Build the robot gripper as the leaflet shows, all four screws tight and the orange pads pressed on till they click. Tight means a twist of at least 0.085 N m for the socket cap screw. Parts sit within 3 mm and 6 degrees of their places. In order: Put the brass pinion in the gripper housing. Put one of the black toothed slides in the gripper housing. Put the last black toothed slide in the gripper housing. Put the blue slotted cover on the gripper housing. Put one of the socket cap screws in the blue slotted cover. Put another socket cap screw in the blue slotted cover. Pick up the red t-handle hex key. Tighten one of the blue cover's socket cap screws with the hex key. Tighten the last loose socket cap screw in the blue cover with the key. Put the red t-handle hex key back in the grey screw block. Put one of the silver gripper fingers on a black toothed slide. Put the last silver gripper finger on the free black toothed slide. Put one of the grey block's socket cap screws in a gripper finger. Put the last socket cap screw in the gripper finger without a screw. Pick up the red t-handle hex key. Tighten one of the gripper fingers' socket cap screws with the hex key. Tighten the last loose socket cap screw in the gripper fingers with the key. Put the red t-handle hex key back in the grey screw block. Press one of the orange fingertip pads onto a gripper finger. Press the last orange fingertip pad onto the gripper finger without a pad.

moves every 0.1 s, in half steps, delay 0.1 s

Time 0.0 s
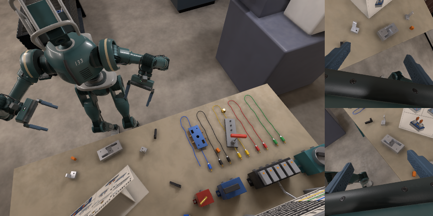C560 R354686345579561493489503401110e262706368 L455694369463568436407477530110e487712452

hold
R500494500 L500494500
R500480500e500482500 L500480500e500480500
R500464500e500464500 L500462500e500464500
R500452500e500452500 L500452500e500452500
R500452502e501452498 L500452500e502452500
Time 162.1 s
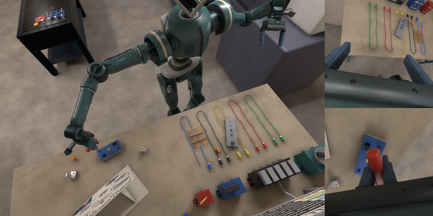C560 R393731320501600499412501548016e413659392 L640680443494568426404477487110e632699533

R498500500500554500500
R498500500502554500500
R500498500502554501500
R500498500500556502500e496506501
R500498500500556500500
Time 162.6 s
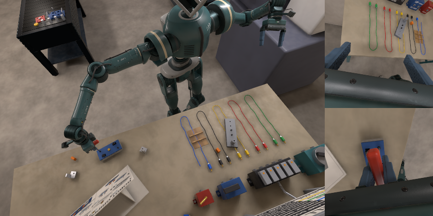C560 R393731320501600500445501584016e413659391 L640680443494568427404477487110e632699533

R498498500500554500500
R498498500500554500500
R500498500500554500500
R500498500500554500500
R500498500500554500500
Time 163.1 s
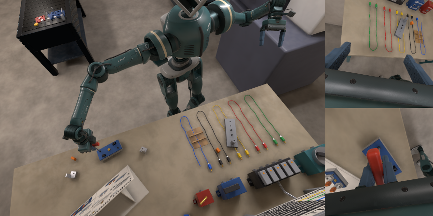C560 R393731321502600499491501600016e413660392 L640680443494568426404477487110e632699533

R500498500500554500500
R500498500500554500500
R500498500500556500500
R500498500500556500500
R500498500500554500500
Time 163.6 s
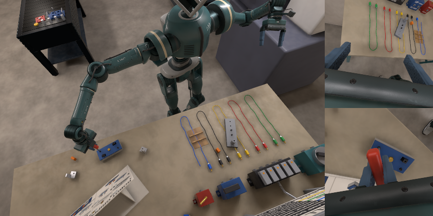C560 R393731321501600499540500592016e413659392 L640680443494568426404477487110e632699533

R500498500500554500500
R500498500500554500500
R500498500500554500500
R500498500500552500500
R498498500500534500500
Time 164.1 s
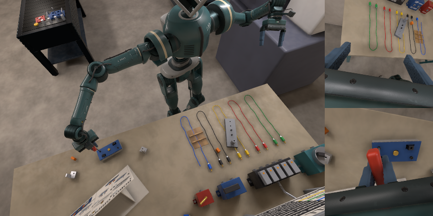C560 R393731321501600500578499562016e413659392 L640680443494568426404477487110e632699533

hold
hold
R500498500
R500498500499502502500
R500498500500518502500
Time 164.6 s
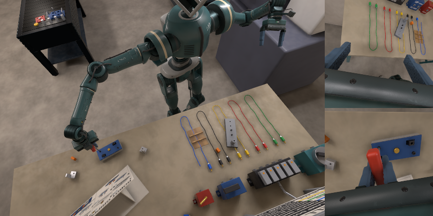C560 R393731321502600500584499554016e413659391 L640680443494568426404477487110e632699533

R498498500500536500500
R498498500500546500500
R500498500500544500500e497506505
R500498500500528502500
hold
